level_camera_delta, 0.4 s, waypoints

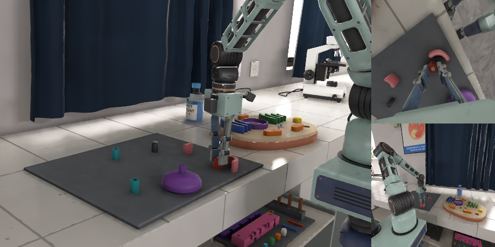R 111 356 1026, 0 100 -1, 54 -1 -84, 26. Base. Camera 400, 1 25 97, 100 -5 0

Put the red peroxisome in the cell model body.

R500494500500500500490 B500500500
